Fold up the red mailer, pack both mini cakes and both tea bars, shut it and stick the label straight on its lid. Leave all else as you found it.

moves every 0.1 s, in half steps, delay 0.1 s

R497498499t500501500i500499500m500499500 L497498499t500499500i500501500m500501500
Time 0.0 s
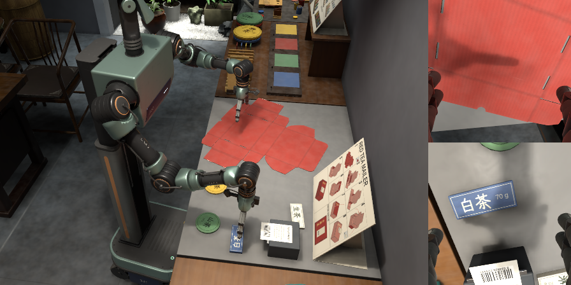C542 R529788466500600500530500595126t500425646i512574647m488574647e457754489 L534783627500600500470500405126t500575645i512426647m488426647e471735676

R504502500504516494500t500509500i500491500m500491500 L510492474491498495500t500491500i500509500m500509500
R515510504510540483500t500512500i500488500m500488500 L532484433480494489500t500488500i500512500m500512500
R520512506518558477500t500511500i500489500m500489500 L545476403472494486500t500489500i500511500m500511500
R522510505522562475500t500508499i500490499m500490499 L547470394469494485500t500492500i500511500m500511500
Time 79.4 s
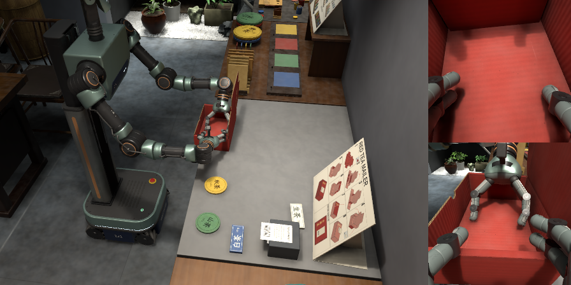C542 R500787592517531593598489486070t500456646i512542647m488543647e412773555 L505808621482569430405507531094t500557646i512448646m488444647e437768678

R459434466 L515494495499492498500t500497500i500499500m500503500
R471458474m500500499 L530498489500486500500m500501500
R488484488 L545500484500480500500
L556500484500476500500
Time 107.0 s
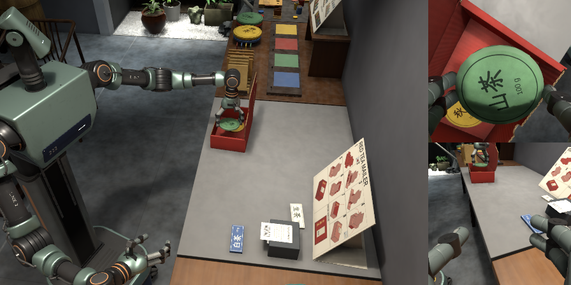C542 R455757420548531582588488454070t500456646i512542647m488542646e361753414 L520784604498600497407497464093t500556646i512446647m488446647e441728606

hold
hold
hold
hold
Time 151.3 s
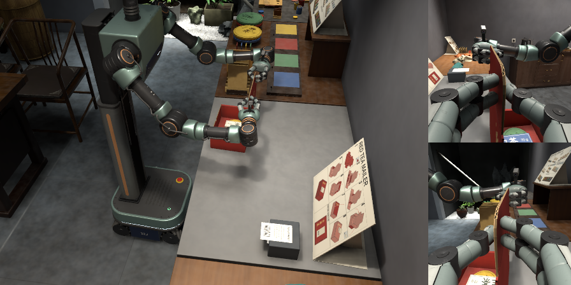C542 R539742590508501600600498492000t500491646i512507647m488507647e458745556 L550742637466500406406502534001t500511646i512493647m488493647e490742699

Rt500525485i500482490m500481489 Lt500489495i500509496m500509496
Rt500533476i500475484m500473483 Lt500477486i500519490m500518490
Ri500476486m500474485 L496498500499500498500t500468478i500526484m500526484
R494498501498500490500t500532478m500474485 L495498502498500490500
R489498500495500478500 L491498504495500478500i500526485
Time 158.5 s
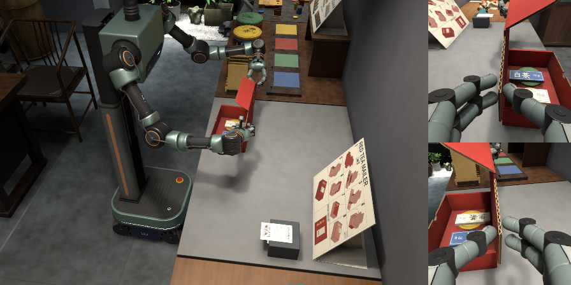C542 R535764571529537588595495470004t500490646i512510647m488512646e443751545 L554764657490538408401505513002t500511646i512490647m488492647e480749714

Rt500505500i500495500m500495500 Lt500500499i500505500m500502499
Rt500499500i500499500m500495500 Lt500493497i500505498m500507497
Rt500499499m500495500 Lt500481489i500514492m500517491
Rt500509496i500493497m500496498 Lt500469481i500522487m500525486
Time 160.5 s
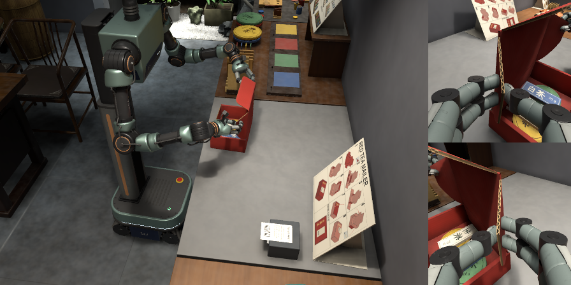C542 R526764577568536564567505426000t500494645i512507647m488507645e410762547 L544764655535537414408495460000t500508644i512494646m488494646e448761726

R490502526508524503500t500527483i500476487m500479489 L480502480492476506500t500474484i500520489m500523488
R480504548517550503500t500523486i500479489m500482491 L462502464485450511500t500478487i500517491m500520490
R478504563525558506500t500521488i500481490m500484492 L453502453480442518500t500480489i500515492m500518492
R490504561531552510500t500520489i500483492m500487494 L465502450477448521500t500481490i500512494m500515493
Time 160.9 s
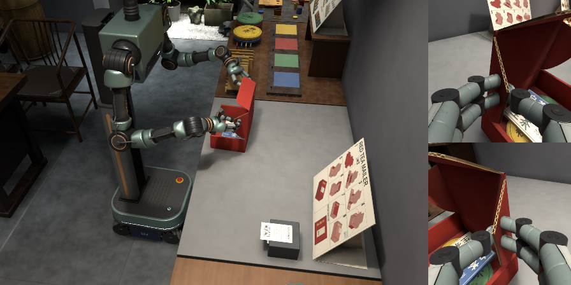C542 R523764585584532543540517410000t500492646i512507646m488507645e399767563 L537764649558532426426483435000t500510646i512494645m488494646e433767717

R497506547527538507500t500520490i500485494m500488495 L475504459478462519500t500481490i500511495m500514494
R488512532519518503500t500520489i500485494 L475512474483482510500i500510496
R474524525513504494500t500520489 L464524488485496500500t500481490i500512495
R462536523510496489500m500486495 L455534496484504494500
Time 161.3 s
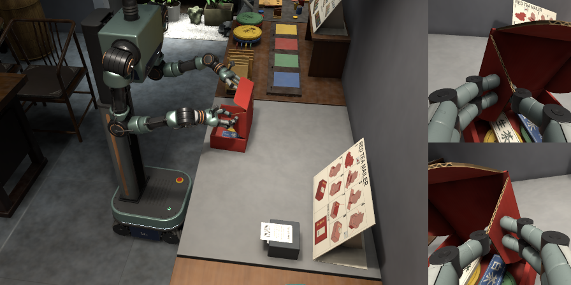C542 R521765589590527533526526407002t500491647i512509647m488511646e392768585 L533765646568528432437475426003t500511646i512492646m488490647e418768702

R457544521508494483500 L453544499484506489500t500482491m500518493
R462548519505494482500 L456548500487506486500
R468552516503492481500t500519490i500483493 L464550498488508483500i500513495
R472554515499490478500 L469552499489510481500
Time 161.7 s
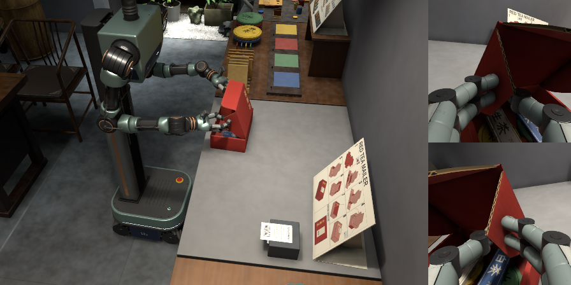C542 R512773591593514533530523407004t500491646i512510647m488513648e381764588 L525773648571514431434478428005t500511646i512491646m488488648e406765704

R476556511495490478500t500518490 L473556503495510478500
R481556506490492478500 L479556503500508476500
R484556503481492478500 L485556507505506472500
R486558498474494476500 L489556509512506468500
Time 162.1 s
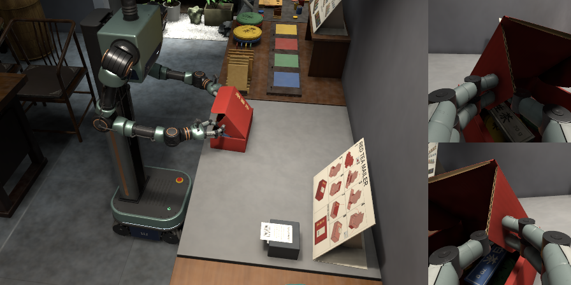C542 R507782591594500534534509406002t500493645i512511647m488513648e377763586 L520782649571500429430491429003t500509645i512491646m488489648e403764707

R492542497479494483500t500516492 L495540509511506475500
Lt500485493
L502508499
hold
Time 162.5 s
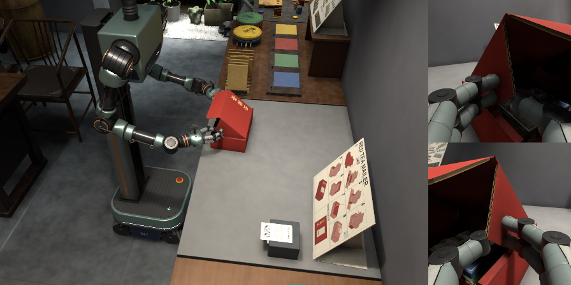C542 R506787591593495535535497406002t500491646i512510647m488511647e378764585 L519787651570496429429503430002t500510646i512491646m488490648e405764708

Rt500515493i500486495m500488495
Rt500506497i500494498m500495498
Rt500499500i500501500m500501500 Lt500484492m500516493
R502504499t500498500i500502500m500502500
Rt500497500i500504500m500503500
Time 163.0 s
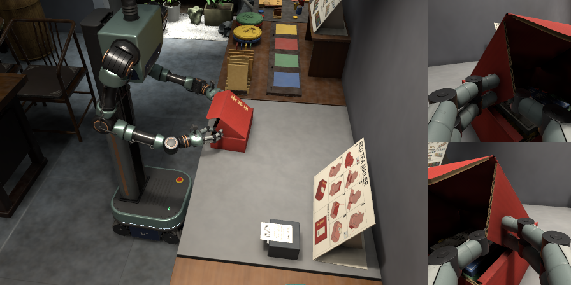C542 R506787591593496536536498407005t500489646i512511647m488512647e378764584 L519787651570496428429503430002t500510646i512492646m488490648e405764708

Rt500497500i500504500m500504500
Rt500490500i500510500m500510500
Rt500483499i500516499m500516499
Rt500477499i500522499m500522499
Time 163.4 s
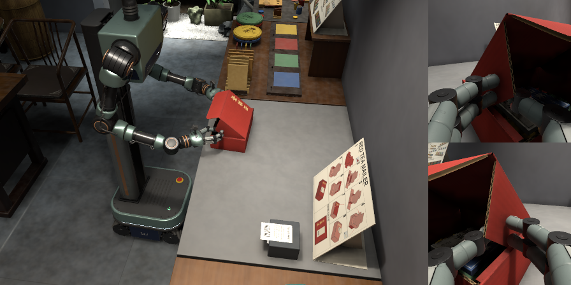C542 R506787591593496537537498407024t500480646i512520647m488521647e378764584 L519787651570496428428503430002t500510646i512492646m488490648e405764708

Rt500474499i500526499m500526499
Rt500478500i500522500m500521500
Ri500514500
hold
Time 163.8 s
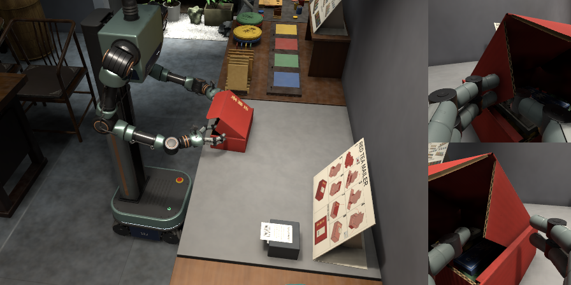C542 R506787591593496537537498407076t500453646i512546647m488546647e378764584 L519787651570496428428503430002t500510646i512492646m488490648e405764708

hold
hold
R498498501
R494498501
R487496501
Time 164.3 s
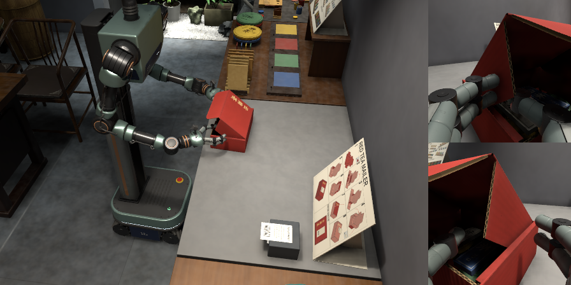C542 R506787591593496537537498407080t500451646i512548647m488548647e378764584 L519787651570496428428503430002t500510646i512492646m488490648e405764708

R480496500
R469496499
R459498496
R455496492
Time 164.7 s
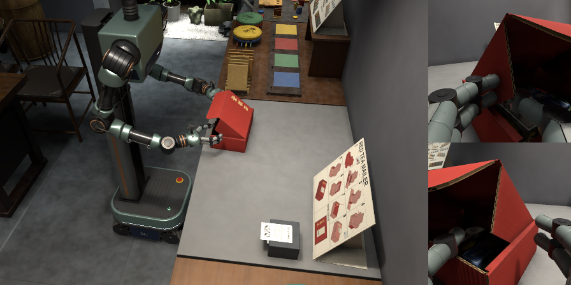C542 R500787591593497537537498407080t500451646i512548647m488548647e372761583 L519787651570496428428503430002t500510646i512492646m488490648e405764708

R457492482
R464484468
R472478456
R491466456502492510500
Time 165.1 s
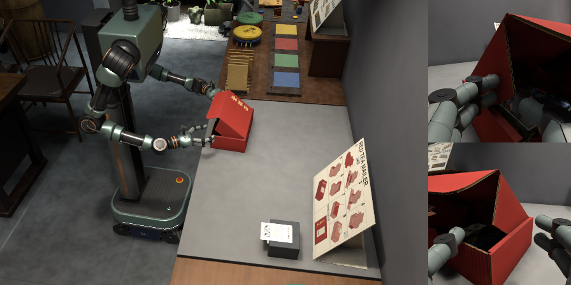C542 R492783583593497538538498407080t500451646i512548647m488548647e365757573 L519787651570496428428503430002t500510646i512492646m488490648e405764708

R518454466505482522500
R536448473508474527500
R545454478509472529500
R546464481508472532500
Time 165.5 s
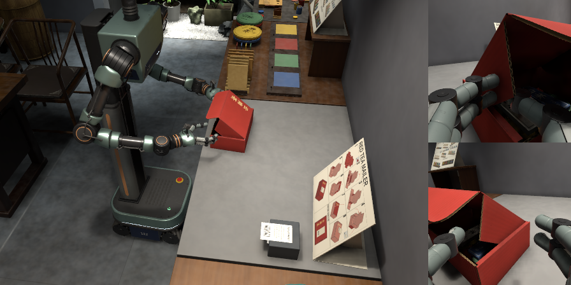C542 R498775579585510552552509415080t500451646i512548647m488548647e370754550 L519787650570496428428503430002t500510646i512492646m488490648e405764708

R552468483508472533500
R566478486510468537500
R579490491512468541500
R591494499510468542500
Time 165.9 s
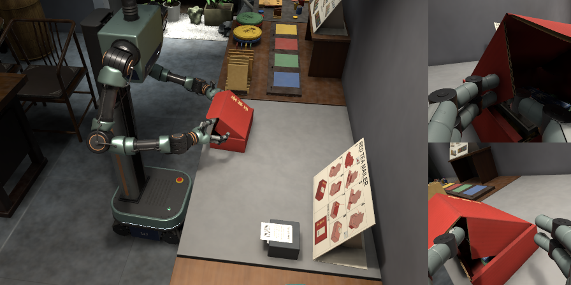C542 R510771577566526570564529429080t500451646i512548647m488548647e392757541 L519787650570496428429503430002t500510646i512492646m488490648e405764708

R596494510510466542500
R584494522509470535500
R570494530507474530500
R555498541504478524500
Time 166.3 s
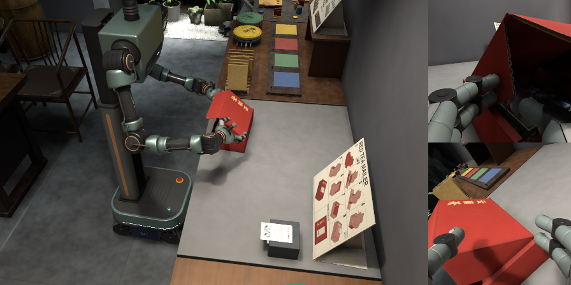C542 R529771581539535585567552448080t500451646i512548647m488548647e427760550 L520787650570496428428503430002t500510646i512492646m488490648e405764708

R544502550502480519500
R540512561503484516500 Li500513494
R538518571502486514500
R537524584501486513500
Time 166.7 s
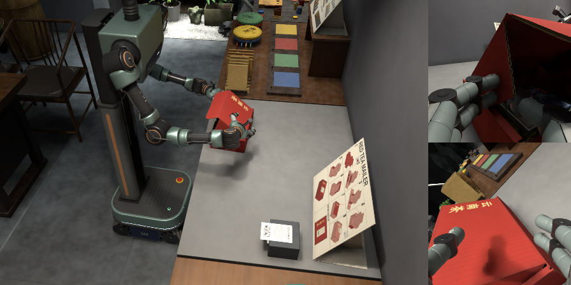C542 R536773593526537589566561456080t500451646i512548647m488548647e445757561 L520787650570496428428503430002t500510646i512492646m488490648e405764708

R537528593500488511500
R534532601500492509500
R528536601501496506500
R511534574
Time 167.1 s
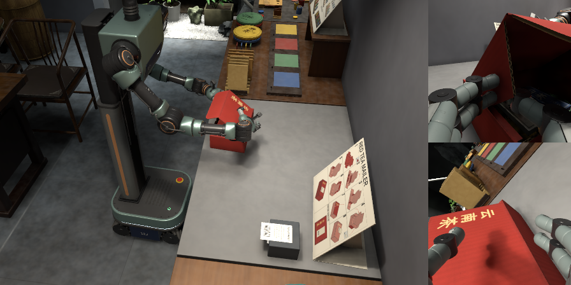C542 R544781615516537591565566462080t500451646i512548647m488548647e455752574 L520787650570496428428502430002t500510646i512492646m488490648e405764708

R494530536
R484528514
R484524509
R490516507
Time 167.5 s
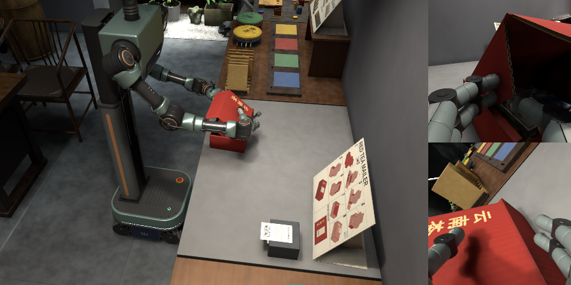C542 R541787619517537591565566461080t500451646i512548647m488548647e454754577 L520787650570496428428502430002t500510646i512492646m488490648e405764708

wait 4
Lt500488495i500510496m500512495
Lt500496499i500504499m500504499
L496502500t500501500i500499500m500499500
Lt500502500i500498500m500498500
Lt500503500i500496500m500497500
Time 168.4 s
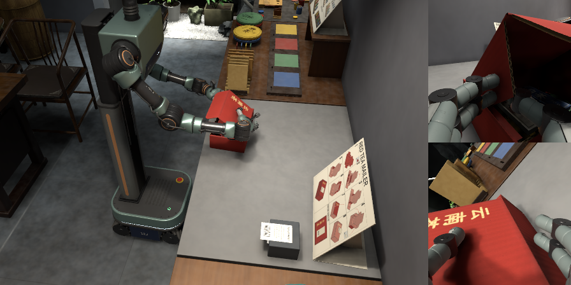C542 R541787619517537591565566461080t500451646i512548647m488548647e453754578 L519787651569496428428502431004t500512646i512491646m488489648e405764708

Lt500504500i500495500m500496500
Lt500510499i500488500m500488498
Li500491500m500491498
Li500494501m500494499
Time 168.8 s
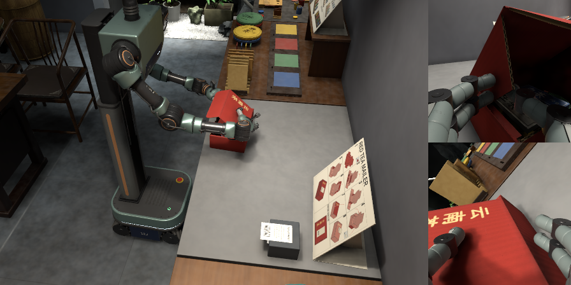C542 R541787619517537591565566461080t500451646i512548647m488548647e453754577 L519787650569497428428502431022t500520645i512481646m488480647e405764708

Rt500500499 Lt500502500
hold
L496496502
L493496503m500501500
L487496506
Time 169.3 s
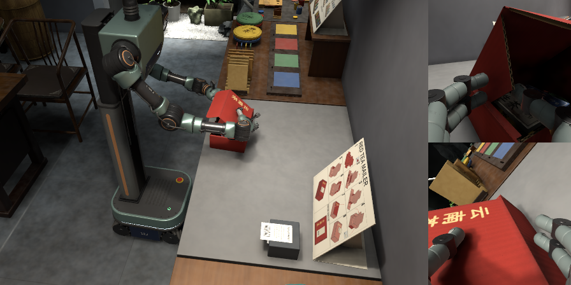C542 R541787619517537591565566461080t500451645i512548647m488548647e453754578 L519787651569496428428502431026t500522645i512479647m488478647e405764709

L480496509
L469494514
Rt500500501 L461494520
L463494530
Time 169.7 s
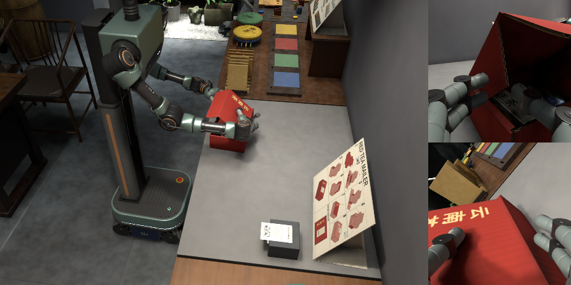C542 R541787619517537591565566461080t500451645i512548647m488548647e453754578 L513787653569497428428502431026t500522645i512479647m488479647e400762712

L471490539
L482484548
R498498501 L490474551502500499500
L492458532511508495500
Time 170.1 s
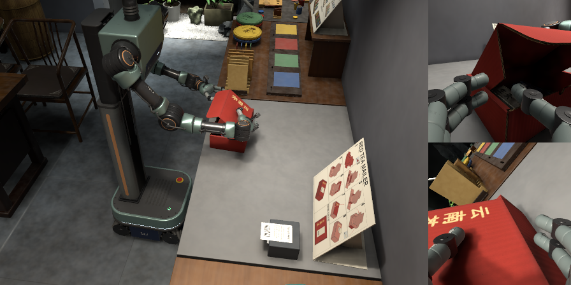C542 R541787619517537591565566461080t500451646i512548647m488548647e453754577 L509784661569497427427502431026t500522645i512479647m488479647e397757724

L491440510522520490500
L491424495537532484500
L491418491546540480500
L493422485548542476500
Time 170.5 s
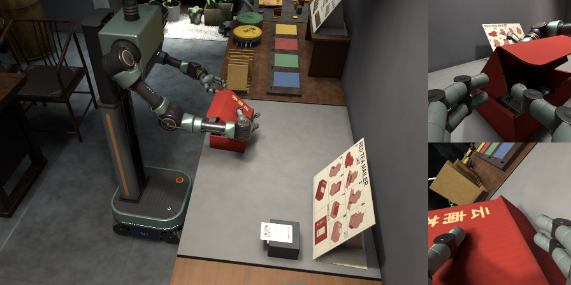C542 R541787619517537591565566461080t500451646i512548647m488548647e453754577 L508772663556507417418520446025t500522645i512479647m488479647e406748746

L495436478546542475500
Rt500500499 L493454464539544469500
L490466448534548463500
L490476432529546461500
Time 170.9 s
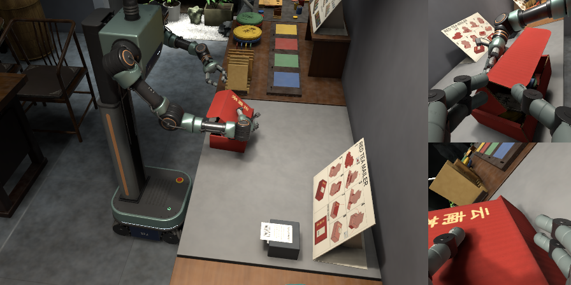C542 R541787619517537591565566461080t500451645i512548647m488548647e453754578 L506761658532526409414548484025t500522645i512479647m488479647e422747752

L489480422525544463500
Rt500499500 L489488422517532475500
L488496424510518487500
L487508431505508496500
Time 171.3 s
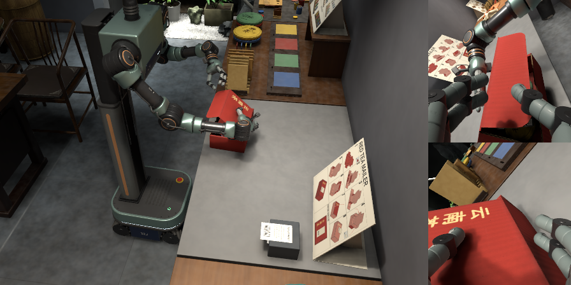C542 R541787619517537591565566461080t500451645i512548647m488548647e453754578 L504758642514535407427567514025t500522645i512479647m488479647e426766721

L489516435
Rt500500501 L493512455
hold
L500500500500500500500
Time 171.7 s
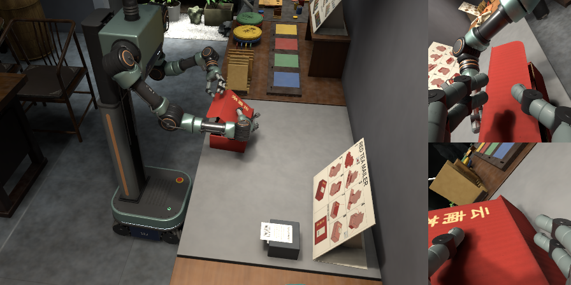C542 R541787619517537591565566461081t500450645i512548647m488548647e453754578 L503760631513536408428567516025t500522645i512479647m488479647e423769700

hold
hold
R497498499501502502500 L502506499499502498500
R495498498501504506500 L509516500500502496500
